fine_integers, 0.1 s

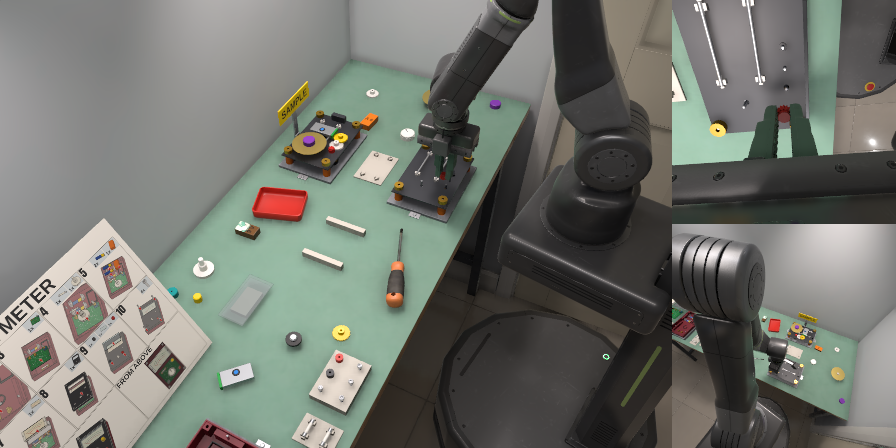R 344 40 93, 0 0 -100, -99 -16 0, 11. Base. Camera -84 889 947, 45 -51 -73, -79 -61 -5
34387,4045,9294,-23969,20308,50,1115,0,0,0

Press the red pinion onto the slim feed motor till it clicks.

34232,2779,8659,-24004,20333,-10,0,-12,20,-1
